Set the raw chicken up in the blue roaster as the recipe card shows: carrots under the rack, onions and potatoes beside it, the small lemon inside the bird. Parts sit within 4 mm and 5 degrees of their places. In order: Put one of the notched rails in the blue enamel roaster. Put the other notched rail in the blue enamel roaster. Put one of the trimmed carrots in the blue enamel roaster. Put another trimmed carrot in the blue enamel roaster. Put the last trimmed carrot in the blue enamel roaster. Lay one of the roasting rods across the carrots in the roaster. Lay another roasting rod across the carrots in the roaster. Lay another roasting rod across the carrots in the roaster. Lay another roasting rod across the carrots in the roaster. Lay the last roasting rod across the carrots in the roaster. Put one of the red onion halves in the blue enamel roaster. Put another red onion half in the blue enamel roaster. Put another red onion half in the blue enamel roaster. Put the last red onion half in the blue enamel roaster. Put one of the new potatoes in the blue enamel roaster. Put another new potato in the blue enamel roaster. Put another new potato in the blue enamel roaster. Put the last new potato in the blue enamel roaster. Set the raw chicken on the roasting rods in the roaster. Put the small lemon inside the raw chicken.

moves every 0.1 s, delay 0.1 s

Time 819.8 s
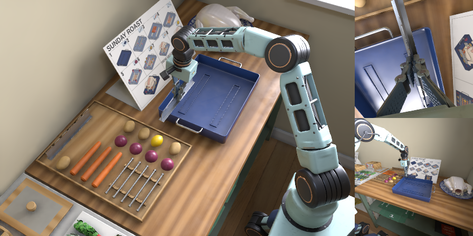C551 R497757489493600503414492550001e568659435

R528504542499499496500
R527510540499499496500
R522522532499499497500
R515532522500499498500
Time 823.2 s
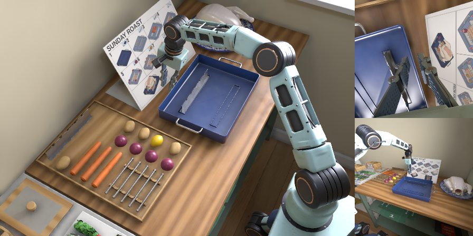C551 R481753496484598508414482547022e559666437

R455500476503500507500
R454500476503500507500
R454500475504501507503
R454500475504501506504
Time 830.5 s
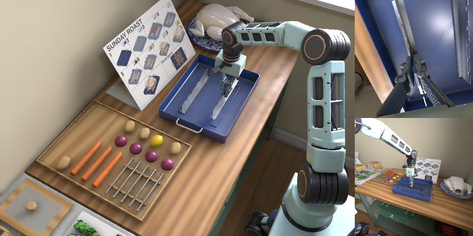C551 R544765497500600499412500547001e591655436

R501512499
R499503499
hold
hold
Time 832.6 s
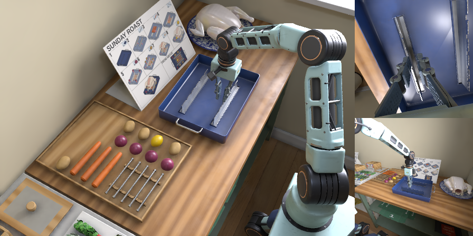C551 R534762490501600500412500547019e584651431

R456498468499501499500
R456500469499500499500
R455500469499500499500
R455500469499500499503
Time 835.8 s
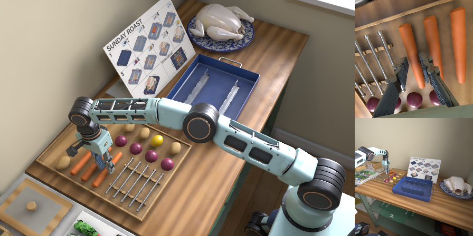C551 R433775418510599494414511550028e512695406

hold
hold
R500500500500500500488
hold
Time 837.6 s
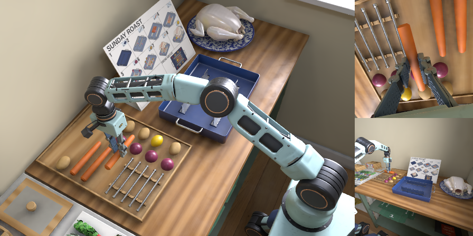C551 R450762432509599494414511549020e527676417

R540499532
R541500533
R541499533500499499500
R541499533
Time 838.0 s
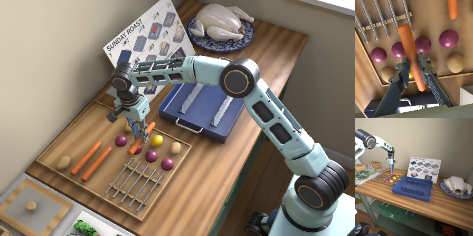C551 R467761446511599493414513549020e540667424

R541500533
R541500533499500499500
R540500532499499498500
R540500533
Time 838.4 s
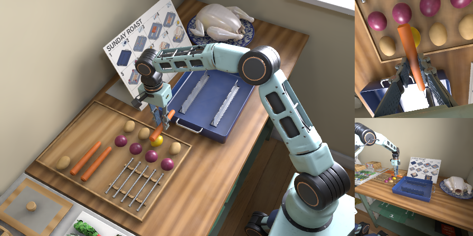C551 R485762460512599492413514548020e552663429

R540500533
R540499533500500499500e524497512
R540499532
R541500533500500499500
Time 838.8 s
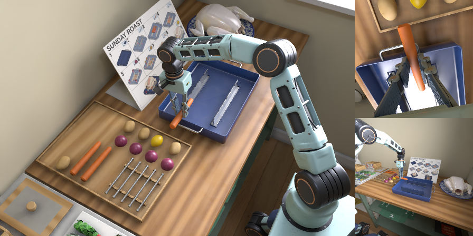C551 R501761473513599492413515548020e560661433

R540500532500500499500
R540500532500499498500
R540501532
R540504533
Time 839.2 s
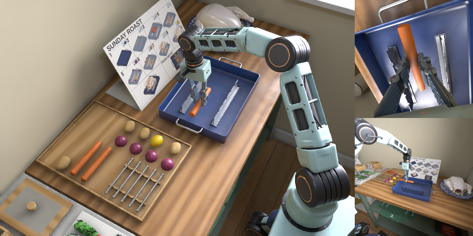C551 R519762487514599492413516547020e569661437

R538510531500500499500
R533516527
R521519517
R509517507
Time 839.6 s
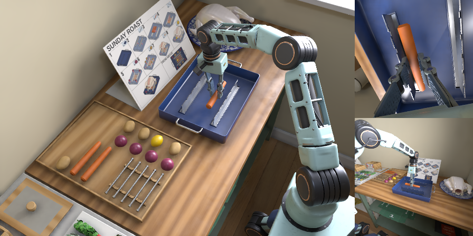C551 R535768500515598491413517547020e576666443

R502510502
R500503500
hold
hold
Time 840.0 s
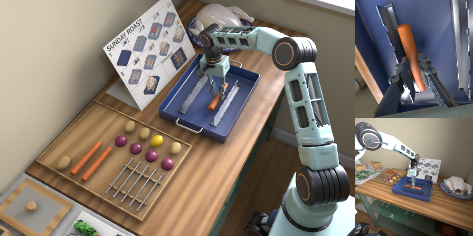C551 R536771501515598492413517547020e576667444

R500505500499500500500
R500511500
R500514501
R500513501
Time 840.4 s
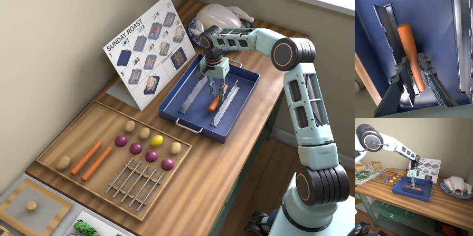C551 R536775501515598491413518546020e576669445

R500510500500499501500
R500506499
R500502500500500500500
R500501500500500500510
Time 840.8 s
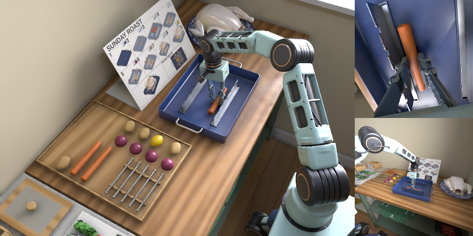C551 R536778501515598491413517546020e576671446

R500500500500500500505
hold
R500500500
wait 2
R500487500
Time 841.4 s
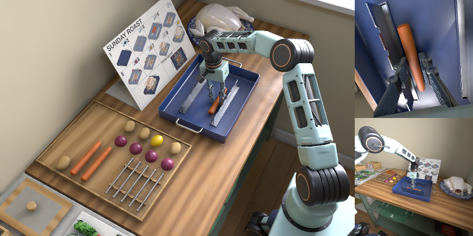C551 R536778501515598491413517546026e576671446

R497473498
R486466490500500501500
R473468482501500502500e496484487
R463477475501500502500
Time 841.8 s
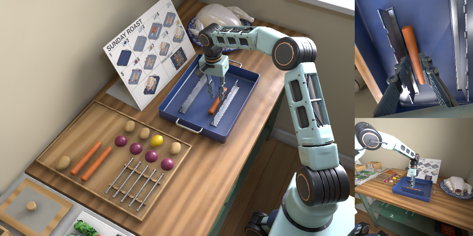C551 R532766498514599491413516546026e575664441

R458488472501501502500
R456496471501501502500
R455499470501500503500
R455499469501500503500
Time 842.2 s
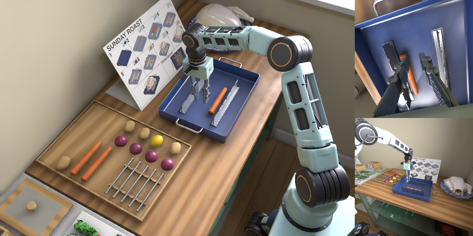C551 R515761488511599493413513547026e570661437

R455500469501501504503
R455500470502501504503
R457500471502500503500
R455500470501500503500
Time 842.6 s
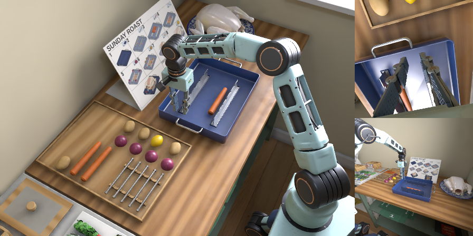C551 R493761473506600496412507548029e559660432

R455501470501501503500
R456500471502501503500
R455500470502500503500
R455500470501500504500
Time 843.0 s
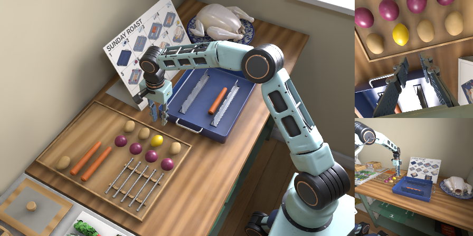C551 R473761459502600499413502549029e547663427

R456500471501501504500e477511491
R456499471502501503500
R456500470502500503500
R455501470502500504500
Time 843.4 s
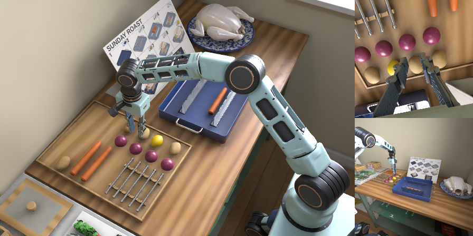C551 R454761446498600501413498549029e536669421

R455500470501501504500
R456501470501501503500
R458502472502500503500
R469503479502500503500
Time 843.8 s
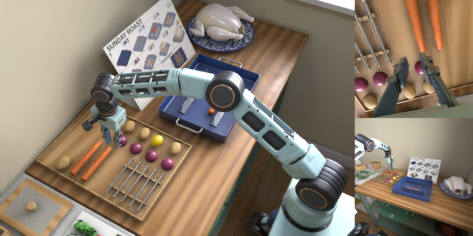C551 R436761434494600502414494550029e525676414

R480503487
R490502494
hold
hold
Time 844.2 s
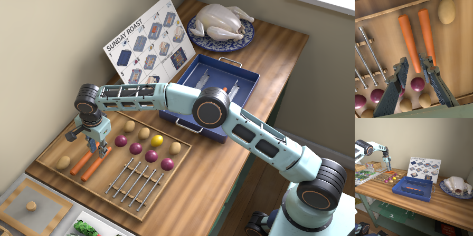C551 R426763428492600504414491550029e518683409

hold
hold
hold
R495505492
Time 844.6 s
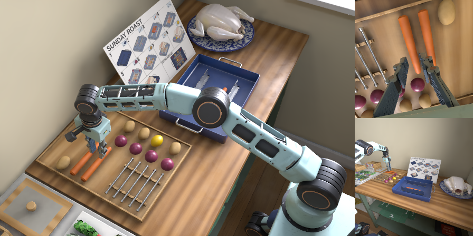C551 R426763428491600504414491550029e518683409

R491512486
R492523489
R496528497
R499525501
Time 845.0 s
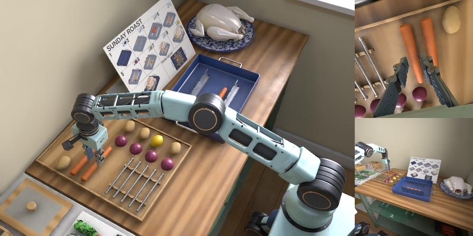C551 R424771424492600504414491550029e515688407

R499516501
R500507501
R500502500
hold
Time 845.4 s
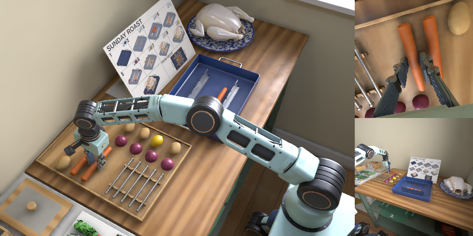C551 R424776424492600504414491550029e515689407

hold
R500500500500500500488
hold
hold
hold
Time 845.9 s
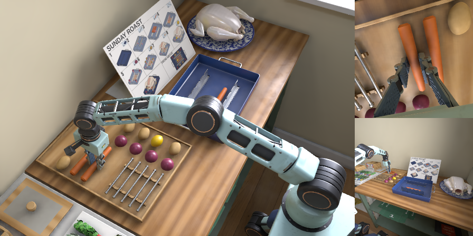C551 R423776424492600504414491550021e515689407

hold
R500499500500500501495
hold
R500500500500500500500
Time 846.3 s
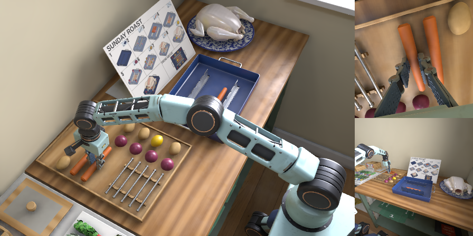C551 R423776424491600504414490550020e515689407

hold
R500500500
hold
hold
R500492500
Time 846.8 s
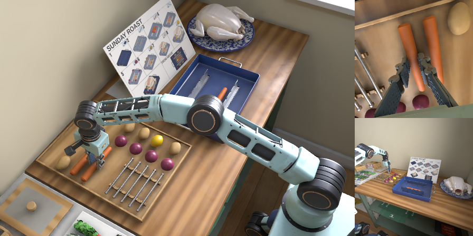C551 R423776424491600504414490550020e515689407

R501482501
R507470506
R516464512499500499500
R528469521499499498500
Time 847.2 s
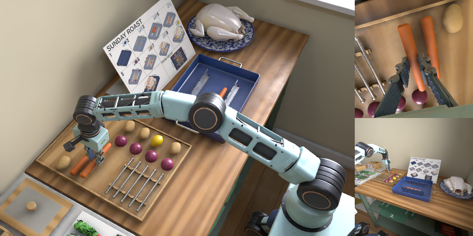C551 R425769425491599504414490550020e517685408

R536481528499499498500e527473522
R541490532498500497500e530478525
R543495533498500497500
R542499533499499497500
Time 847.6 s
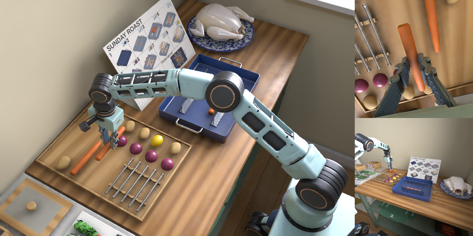C551 R439759436493600503414493550020e529673416

R542500533499499497500
R542500533
R543500533499500497500
R543499533499500497500
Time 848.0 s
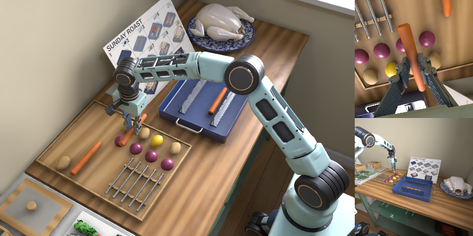C551 R461759453497600501413497549020e544664425

R541500533498500497500
R542500533
R542500533499499497500
R543499533499499497500
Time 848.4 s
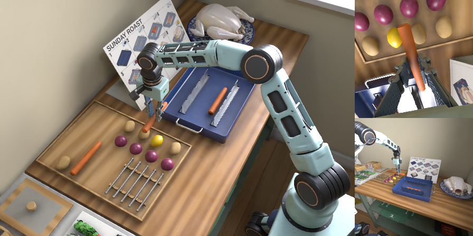C551 R477759466500600499413500549020e553662429

R542500534499500497500
R543500533499500497500
R542500533e522502512
R542500533499500498500
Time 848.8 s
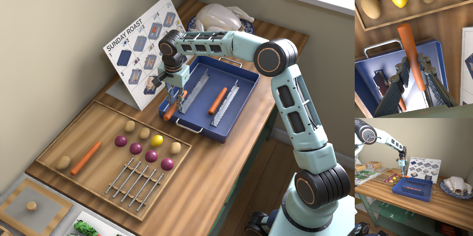C551 R498758482504600497412505548020e564662435

R543500533499499497500
R541502533499499497500
R541506532
R537515530500500498500
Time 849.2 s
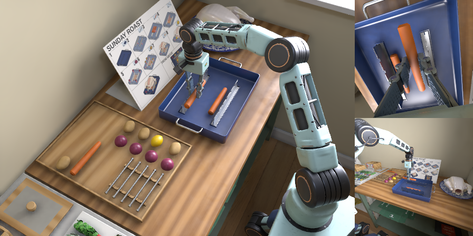C551 R514759495507600495412508547020e570664439

R531523524500500498500
R518525514
R507521505
R500511500
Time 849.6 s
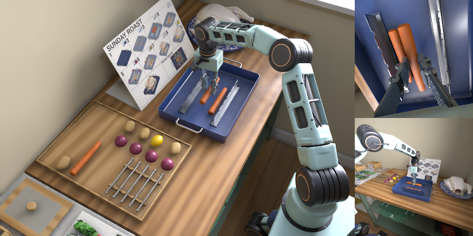C551 R528768505509599494412510547020e574669445

hold
hold
hold
R500506500
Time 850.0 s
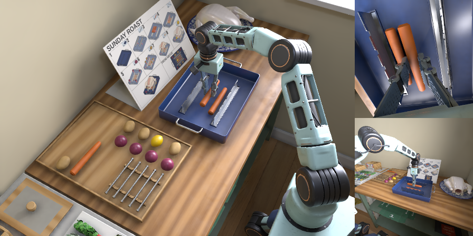C551 R528770505509599495412510547020e574670445

R500511500499500500500
R500514500
R500513500
R500510500
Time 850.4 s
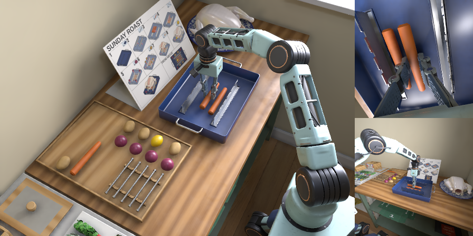C551 R528776505509599494412511547020e574673447

R500506500
hold
R500500500500500500510
R500500500500500500505
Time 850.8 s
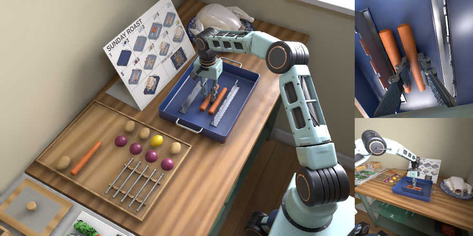C551 R528778505509599494412511547023e574674447

R500500500
hold
hold
hold
R500487500
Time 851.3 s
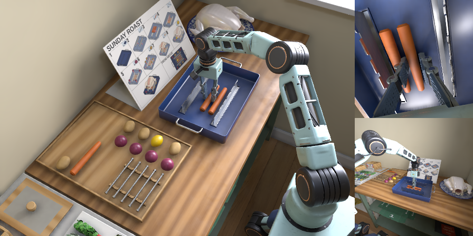C551 R528778505509599494412511547025e573674447

R498474498
R487466492501500501500
R475467484501500502500
R464476477501500503500
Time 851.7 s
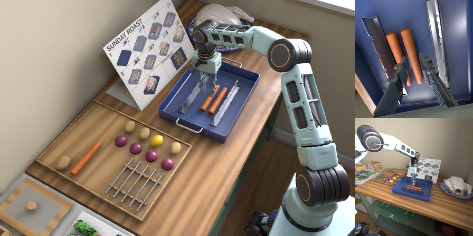C551 R524766503508600495412509547025e573669444

R459486473501501503500e489490490
R456494472502501504500
R456499472502500504500
R456500472502500504500
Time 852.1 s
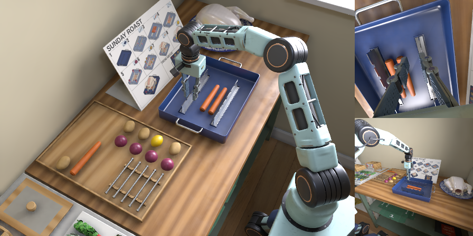C551 R506761491503600498412503548025e569664439

R455500472502501504503
R455500471502501504503
R455500471502500504500
R455500472502500505500
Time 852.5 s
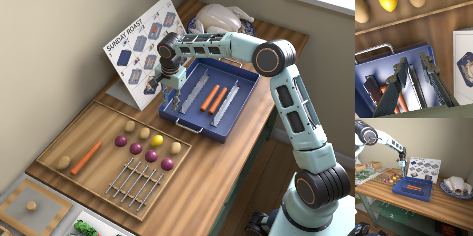C551 R486761479497600501413497548028e560662434

R456500472502500504500
R456500471502500504500
R456500471502501504500
R456500472502501505500
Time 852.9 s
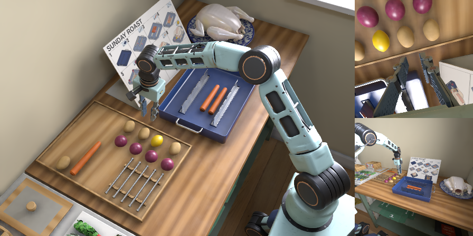C551 R466761466492600504413491549028e550664429

R456500473502500505500
R456500472502500504500
R455500471502500504500
R456500471502500504500
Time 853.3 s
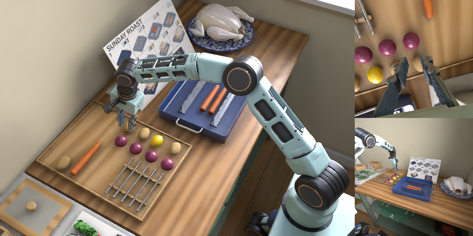C551 R444761452485599507414483549028e536669421

R456500472502501504500
R456501472502501505500
R459502474502500505500
R469502480502500503500
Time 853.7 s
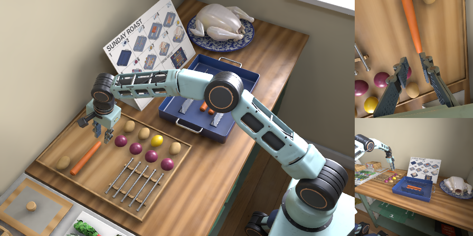C551 R427761441480598510416478549028e527675415

R480503487502500502500
R490502494
R497500499500500501500
hold
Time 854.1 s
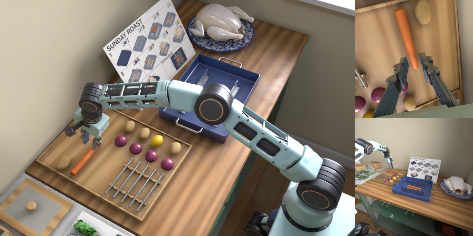C551 R419762436478597512416475548028e520680410

hold
R499510500
R498520501e498511505
R496527502
